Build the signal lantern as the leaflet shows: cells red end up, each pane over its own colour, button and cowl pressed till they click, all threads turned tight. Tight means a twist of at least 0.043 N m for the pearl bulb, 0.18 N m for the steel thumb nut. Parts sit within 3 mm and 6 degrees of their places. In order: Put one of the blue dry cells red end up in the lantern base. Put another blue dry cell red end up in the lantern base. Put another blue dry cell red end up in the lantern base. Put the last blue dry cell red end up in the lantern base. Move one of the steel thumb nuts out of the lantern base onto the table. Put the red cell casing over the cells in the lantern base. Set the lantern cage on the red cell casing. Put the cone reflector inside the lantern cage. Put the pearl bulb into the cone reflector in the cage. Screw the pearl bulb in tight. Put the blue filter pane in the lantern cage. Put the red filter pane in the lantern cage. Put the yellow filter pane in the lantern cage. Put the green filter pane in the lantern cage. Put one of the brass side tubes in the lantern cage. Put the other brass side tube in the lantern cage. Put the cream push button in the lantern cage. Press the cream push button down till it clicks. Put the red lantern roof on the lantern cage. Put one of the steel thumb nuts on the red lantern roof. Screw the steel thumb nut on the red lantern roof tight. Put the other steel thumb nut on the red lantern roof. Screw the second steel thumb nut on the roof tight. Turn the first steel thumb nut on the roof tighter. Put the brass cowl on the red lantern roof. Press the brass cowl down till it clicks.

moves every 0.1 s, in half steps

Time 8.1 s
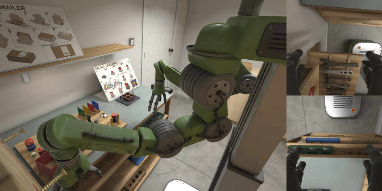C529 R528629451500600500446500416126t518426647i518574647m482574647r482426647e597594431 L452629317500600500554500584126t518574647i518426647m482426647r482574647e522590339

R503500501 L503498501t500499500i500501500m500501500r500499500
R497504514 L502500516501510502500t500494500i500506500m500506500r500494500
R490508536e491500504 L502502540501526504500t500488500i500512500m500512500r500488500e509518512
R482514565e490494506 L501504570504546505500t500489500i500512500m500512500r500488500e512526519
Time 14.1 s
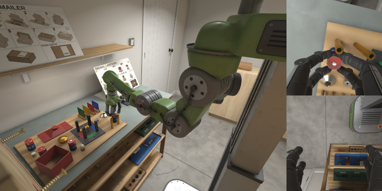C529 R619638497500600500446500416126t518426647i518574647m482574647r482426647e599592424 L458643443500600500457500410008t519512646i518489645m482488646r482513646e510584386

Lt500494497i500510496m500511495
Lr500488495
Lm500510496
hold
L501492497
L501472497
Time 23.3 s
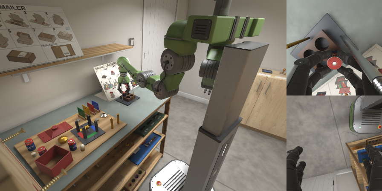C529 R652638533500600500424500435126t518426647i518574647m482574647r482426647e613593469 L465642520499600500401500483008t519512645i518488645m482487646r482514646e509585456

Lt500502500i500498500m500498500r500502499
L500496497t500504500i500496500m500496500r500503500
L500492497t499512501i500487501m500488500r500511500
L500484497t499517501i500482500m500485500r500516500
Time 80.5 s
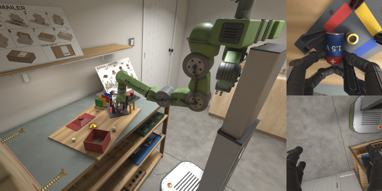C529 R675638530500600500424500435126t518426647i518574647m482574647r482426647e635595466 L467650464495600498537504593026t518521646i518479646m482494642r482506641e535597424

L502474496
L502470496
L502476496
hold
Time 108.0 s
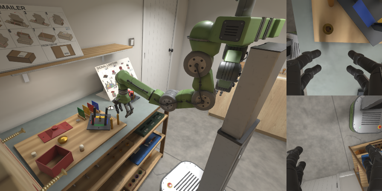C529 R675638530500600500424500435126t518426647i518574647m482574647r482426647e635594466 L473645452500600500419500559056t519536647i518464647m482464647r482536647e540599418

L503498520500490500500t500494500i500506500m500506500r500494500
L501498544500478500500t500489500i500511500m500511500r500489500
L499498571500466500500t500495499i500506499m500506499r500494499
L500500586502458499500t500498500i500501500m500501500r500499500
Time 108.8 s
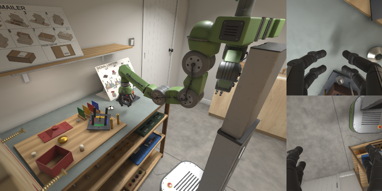C529 R675638530500600500424500435126t518426647i518574647m482574647r482426647e635594466 L473645483501600500401501511033t519525647i518475646m482475646r482525646e531599433

L499496587504458502500t500501500i500499500m500500501r500500501
L499498574504464502500
L501506547503476500500
L501512524501486502500
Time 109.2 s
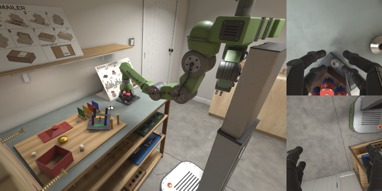C529 R675638530500600500424500435126t518426647i518574647m482574647r482426647e635594466 L473646496500600501401500489034t518525646i518475646m482475647r482525647e527598442

L502508509
L501502502
hold
hold
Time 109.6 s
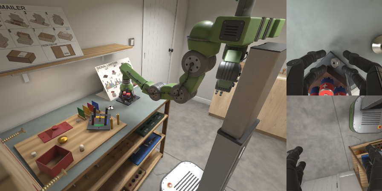C529 R675638530500600500424500435126t518426647i518574647m482574647r482426647e635594466 L473647497499600501401500487034t518525646i518475646m482475647r482525647e527599442

L491504495507500500500
L484510492513500500500
L481512489517500502500
L481510489517500502500
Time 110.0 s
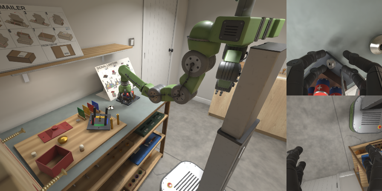C529 R675638530500600500424500435126t518426647i518574647m482574647r482426647e635594466 L470649496499599510401500487034t518525646i518475646m482475647r482525647e526601440

L483506491511500501500
L486502495506500501500
L490500500503500500500
L492500499
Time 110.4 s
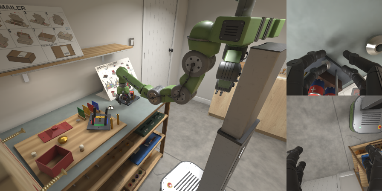C529 R675638530500600500424500435126t518426647i518574647m482574647r482426647e635594466 L467650496499599514401501487034t518525646i518475646m482475647r482525647e525602438

L493500500
L494500499
L496498498
hold
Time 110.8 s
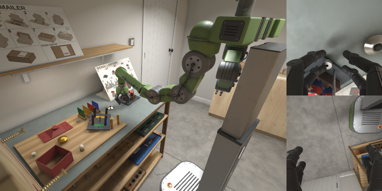C529 R675638530500600500424500435126t518426647i518574647m482574647r482426647e635594466 L465650496499599514401501487034t518525646i518475646m482475647r482525647e524602438

hold
hold
L511500501496502501500
L519502505493504500500
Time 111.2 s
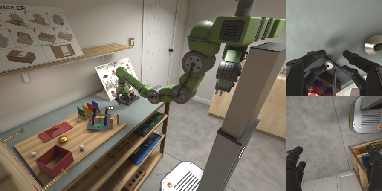C529 R675638530500600500424500435126t518426647i518574647m482574647r482426647e635594466 L467650496499599512401500488034t518525646i518475646m482475647r482525647e525602438

L523506507492506499500
L519510505494504499500
L511514504497502500500
L504516499
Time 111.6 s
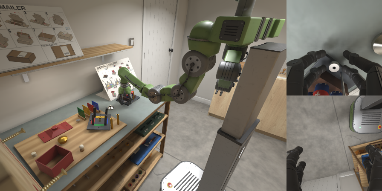C529 R675638530500600500424500435126t518426647i518574647m482574647r482426647e635594466 L470653498499600509400500491034t518525646i518475646m482475647r482525647e526602440

hold
L500502497
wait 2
Lt500498501i500502501m500504500r500497500
Lt500496501i500504501m500506500r500494500
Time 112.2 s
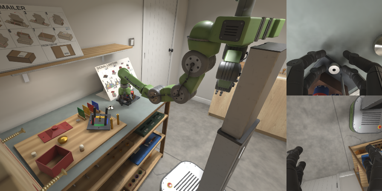C529 R675638530500600500424500435126t518426647i518574647m482574647r482426647e635594466 L470654497499600509400500490034t519525647i518475646m482476647r482524647e526602440

Lt500495500
Lt500494500i500505500m500506500r500494500
Lt500494500i500506500m500506500r500494500
Lt500494500i500506500m500506500r500497500
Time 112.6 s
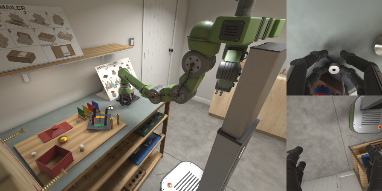C529 R675638530500600500424500435126t518426647i518574647m482574647r482426647e635594466 L470654497499600509400500491022t519518647i518481647m482481647r482519647e526602440

Lt500494499i500506499m500501499r500499499
Lt500494500i500506500
Lt500495500i500506500r500499499
Lt500495500i500505500
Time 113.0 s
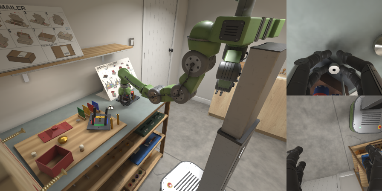C529 R675638530500600500424500435126t518426647i518574647m482574647r482426647e635594466 L470654497499600509400500491008t519511647i518487647m482481647r482519647e526602440

Lt500495500i500506500
Lt500495500i500506500
Lt500496500i500505500
Lt500498499i500504498m500505499r500495499
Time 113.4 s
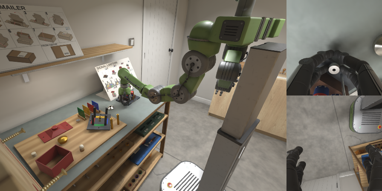C529 R675638530500600500424500435126t518426647i518574647m482574647r482426647e635594466 L470654497499600509400500491000t519506647i518492648m482481647r482519647e526602440

Lt500495496i500508495m500511496r500489496
Lt500498498i500504497m500506498r500494498
hold
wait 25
L502492499
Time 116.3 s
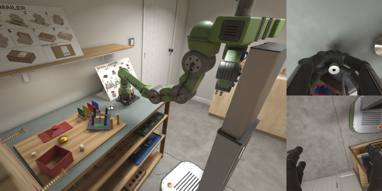C529 R675638530500600500424500435126t518426647i518574647m482574647r482426647e635594466 L470654497499600509400500491000t519506646i518493646m482482647r482518647e526602440

L500486497
L503482490
L506484478497502500500
L508492458
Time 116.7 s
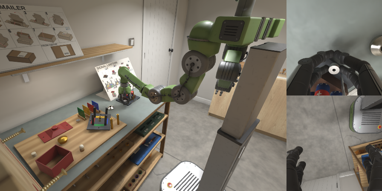C529 R675638530500600500424500435126t518426647i518574647m482574647r482426647e635594466 L470651495499600508400500491000t519506646i518493646m482482647r482518647e527602439

L512500437497504500500
L516506419497504500500
L516506412494504499500
L515506418494504499500
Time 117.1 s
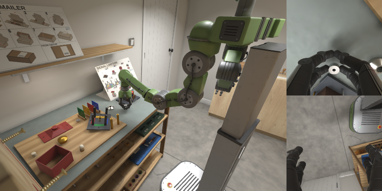C529 R675638530500600500424500435126t518426647i518574647m482574647r482426647e635594466 L473652479499600506400500494000t519506646i518493646m482482647r482518647e532606430

L513506432
L510512454497504500500
L506514475
L501510489
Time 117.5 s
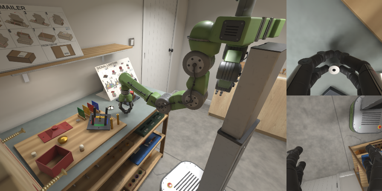C529 R675638530500600500424500435126t518426647i518574647m482574647r482426647e635594466 L474654470500600505400500496000t519506646i518493646m482482647r482518647e536608425

hold
L502500499
hold
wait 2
L502502499
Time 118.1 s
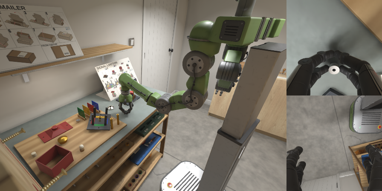C529 R675638530500600500424500435126t518426647i518574647m482574647r482426647e635594466 L474655470500600504400500496000t519506646i518493646m482482647r482518647e536608424

L502506499
L502508499
L502508499
L502504499500498500500
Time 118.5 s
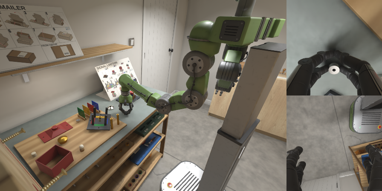C529 R675638530500600500424500435126t518426647i518574647m482574647r482426647e635594466 L474656470500600504400500496000t519506646i518493646m482482647r482518647e537609424

hold
L502500499500500500500
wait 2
L502498499t500503501i500498501m500501500r500499500
Lt500525505i500476505m500482503r500518503
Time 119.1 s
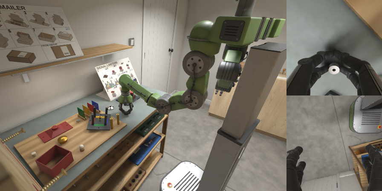C529 R675638530500600500424500435126t518426647i518574647m482574647r482426647e635594466 L474656470500600504400500496000t519507646i518492646m482481647r482519647e537609424

Lt500546504i500453504m500461502r500539502
Lt500548501i500448500m500456499r500544499
Lt500541496i500449494
L503506498t500524495i500457490
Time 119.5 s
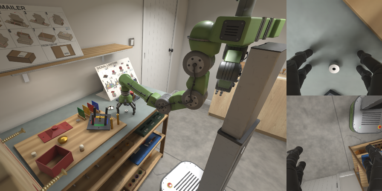C529 R675638530500600500424500435126t518426647i518574647m482574647r482426647e635594466 L474656470500600504400500496106t519561648i518439648m482439647r482561647e536609425

Lt500511497i500473491
Lt500503499i500498499
Lt500499500i500509503
L500496497t500498500i500512504
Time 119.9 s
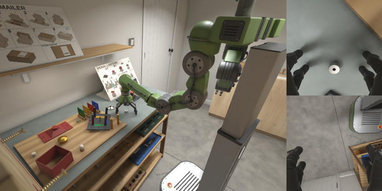C529 R675638530500600500424500435126t518426647i518574647m482574647r482426647e635594466 L474656470500600504400500496121t519567646i518430644m482436647r482564647e537609424

L500488497i500507503
L500476497
L497466490500496500500
L493456478500492500500
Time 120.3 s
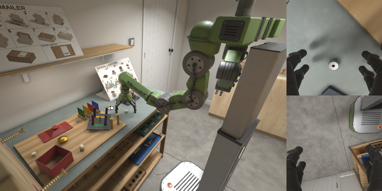C529 R675638530500600500424500435126t518426647i518574647m482574647r482426647e635594466 L474651469500600504400500494115t519565646i518434647m482435647r482564647e536607424

L483446455500486500500
L476438436500482500500
L470436422502478499500
L469438418502476499500
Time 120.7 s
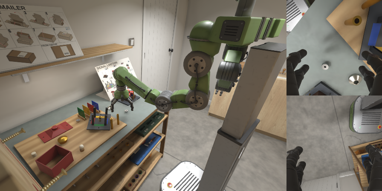C529 R675638530500600500424500435126t518426647i518574647m482574647r482426647e635594466 L468639456499600506402500481115t519565646i518435647m482435647r482565647e535602421

L466444413500474500500
L463454410497472500500
L459468408497472500500
L457480405497472500500
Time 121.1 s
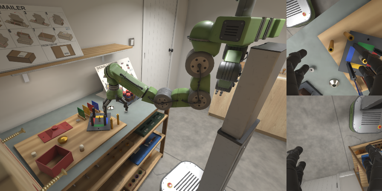C529 R675638530500600500424500435126t518426647i518574647m482574647r482426647e635594466 L460630437498600505408500462115t519565646i518435647m482435647r482564647e531596416

L453490403497470500500
L451494401497470500500
L451496404497472500500
L451496404497472500500
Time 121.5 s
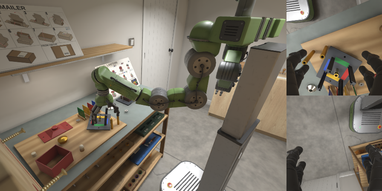C529 R675638530500600500424500435126t518426647i518574647m482574647r482426647e635594466 L450629418499600503417501444115t519565646i518435647m482435647r482565647e524594410

L451498404497472500500
L451500404497472500500
L452498405498472501500
L451498404498470501500
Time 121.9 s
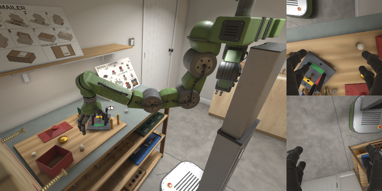C529 R675638530500600500424500435126t518426647i518574647m482574647r482426647e635594466 L439629398499600502431501428115t519565646i518435647m482435647r482565647e514591403

L451498404497470500500
L452498405497472500500
L452500405498472501500
L454500407498472501500
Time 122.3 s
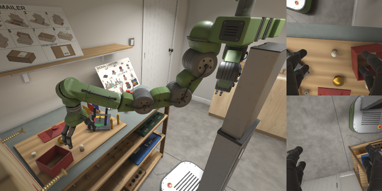C529 R674638529500600500424500435126t518426647i518574647m482574647r482426647e635594466 L429630378500600501447501415115t519565646i518435647m482435647r482565647e503587394

L457498415498474501500
L464496427497478502500
L473498445497484502500
L482498463498488501500
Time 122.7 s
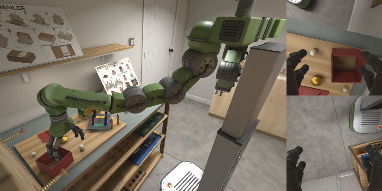C529 R674638529500600500424500435126t518426647i518574647m482574647r482426647e635594466 L421630364501600500460501409115t519565646i518435647m482435647r482565647e495580386

L491498482
hold
hold
hold
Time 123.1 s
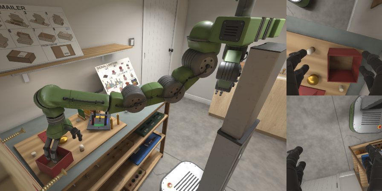C529 R675638530500600500424500435126t518426647i518574647m482574647r482426647e635594467 L420630362500600500461500408115t519565646i518435647m482435647r482565647e493579385

hold
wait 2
L502496503
hold
L503496500
